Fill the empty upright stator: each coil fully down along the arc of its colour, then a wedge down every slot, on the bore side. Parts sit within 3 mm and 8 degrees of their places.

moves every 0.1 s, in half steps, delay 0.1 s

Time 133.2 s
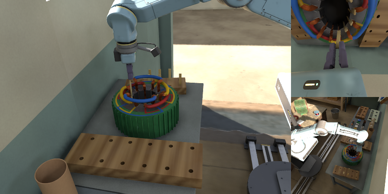C533 R479594426500600500503500400010e559530434

R492502500
R492506500502500498500
R494508501
R496510499502500500500
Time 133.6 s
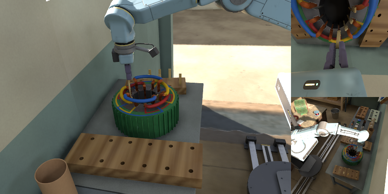C533 R477595426501600502503502400010e558533433

R498510500
R500508500
R500508500
R500506500
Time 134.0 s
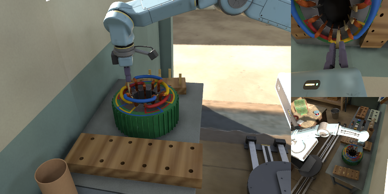C533 R477597426501600502503502400010e557534433

R500504500
hold
hold
hold
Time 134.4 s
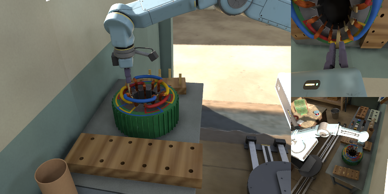C533 R477598426501600502503502400010e557535433

R500510500
R500520500
R500534500
R502542502
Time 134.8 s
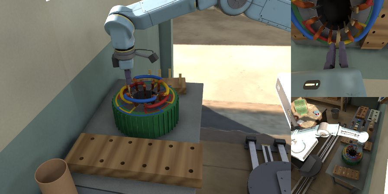C533 R477600426501600502503502400010e557535433

R502544500
R500538500
R500530500
R500520500
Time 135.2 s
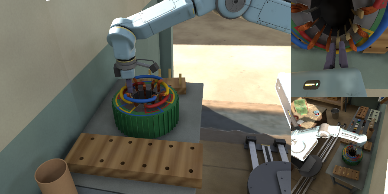C533 R477609426501600502503502400010e556538433

R502512500
R502508502
R500504502
hold
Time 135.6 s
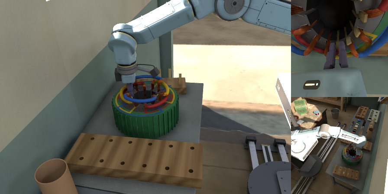C533 R477612426501600502504502400010e555539433

hold
hold
R500500500500500500510
R500500498500500500505
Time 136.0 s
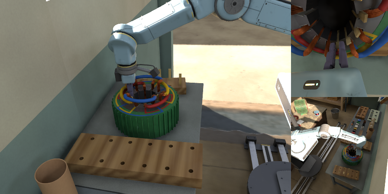C533 R477612426501600502503502400010e555539433

hold
hold
hold
hold
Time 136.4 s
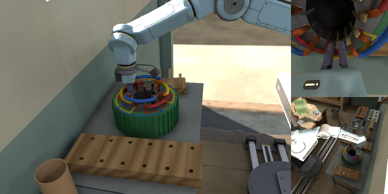C533 R477612426501600502503502400015e555539433

hold
hold
hold
R498500498
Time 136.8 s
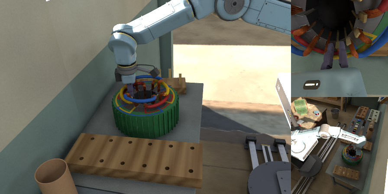C533 R477612426501600502503502400015e555539433

hold
R500500500
hold
hold
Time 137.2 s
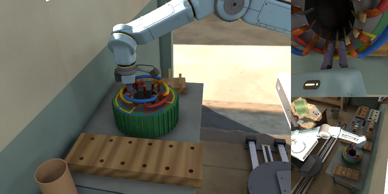C533 R477612425501600502503502400015e555539433

R500484500
R500466500
R502448500502502500500
R507444505500508500507
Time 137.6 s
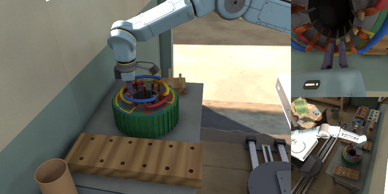C533 R477608425501600502503502400015e556537433

R523456521500524500500
R542476538500542500500
R561492556498564500500
R574500571498580500500
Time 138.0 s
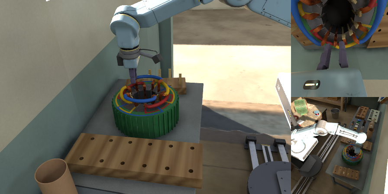C533 R482599430501600503485503401022e561527434

R584504581498588500500
R586504583500590500500
R588502584500592500500
R588504584500592500500
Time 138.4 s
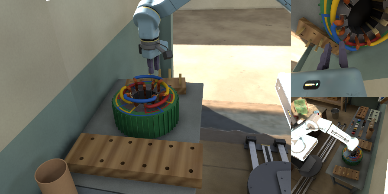C533 R499600447501600501429501429022e572511440

R584504581500586500500
R576508573500578500500
R559524556500560500500
R540542538500540500500
